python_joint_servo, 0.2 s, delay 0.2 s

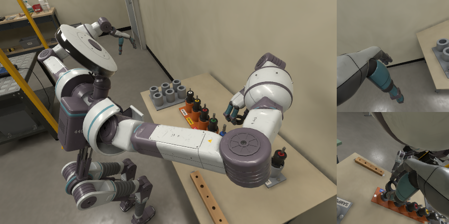R joints 164 70 -127 99 132 -115 -126, 540 -479 305, 1 -1 -100, -92 38 -2, 40, tips 22 28 153, 33 88 154, 8 89 154. L joints 96 96 -48 110 88 -70 16, 603 586 331, 0 0 -100, -100 0 0, 119, tips 22 14 152, 30 -130 154, 6 -130 154. Torso joints 386. Camera -47 -740 916, 44 59 -68, 74 -66 -10
right.servo_j([2.855, 1.221, -2.219, 1.726, 2.306, -2.012, -2.198])
right.gripper.move(0.040)
right.move_thumb(0.022, 0.028, 0.153)
right.move_index(0.033, 0.088, 0.154)
right.move_middle(0.008, 0.089, 0.154)
left.servo_j([1.680, 1.676, -0.833, 1.916, 1.544, -1.226, 0.285])
left.gripper.move(0.119)
left.move_thumb(0.022, 0.014, 0.152)
left.move_index(0.030, -0.130, 0.154)
left.move_middle(0.006, -0.130, 0.154)
torso.move(0.386)

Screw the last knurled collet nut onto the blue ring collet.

right.servo_j([2.814, 1.127, -2.242, 1.902, 2.176, -2.012, -2.544])
right.gripper.move(0.025)
right.move_thumb(0.024, 0.058, 0.144)
right.move_index(0.031, 0.073, 0.151)
right.move_middle(0.008, 0.073, 0.149)
left.servo_j([1.681, 1.675, -0.832, 1.919, 1.543, -1.227, 0.288])
